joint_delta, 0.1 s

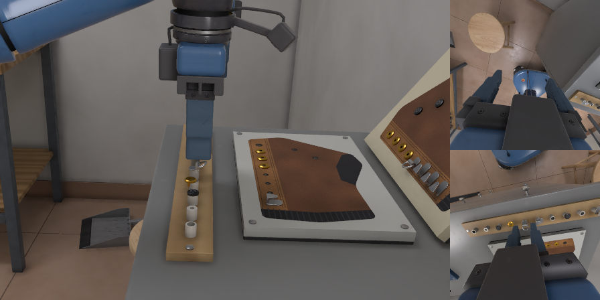R joints -9 7 103 0 -111 -158, 469 -154 39, 0 0 -100, 22 98 0, 24. L joints -1 22 84 0 -106 1, 566 203 49, 0 0 -100, 0 -100 0, 94. Torso joints 842. Base. Camera 350 -703 266, 25 89 -38, 97 -24 5

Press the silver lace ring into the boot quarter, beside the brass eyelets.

R500497483500520501500 L500500500500500500500 B500500500
